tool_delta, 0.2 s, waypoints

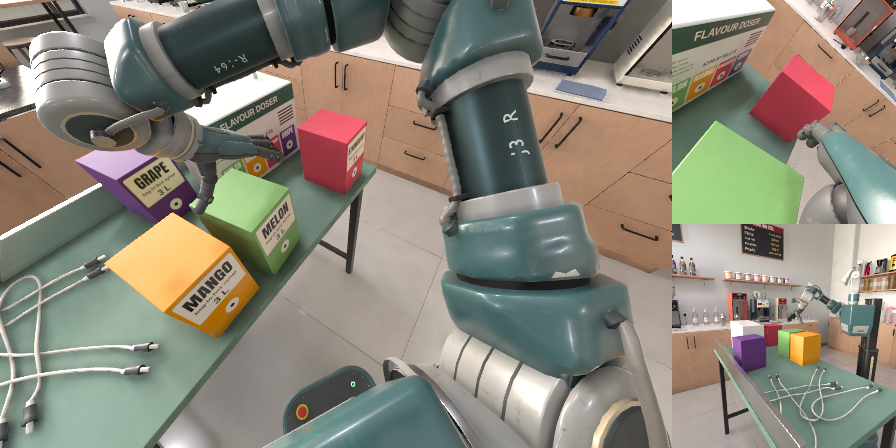R -180 288 311, 0 100 -1, 49 1 87, 96, tips 15 -36 106, 21 130 107, 4 131 108, -12 130 104, -30 123 86. Base. Camera 526, 0 80 61, 100 0 0

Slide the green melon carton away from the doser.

R503500504499500500500t500500500i500500500m500501500r500500500l499502498 B500500500
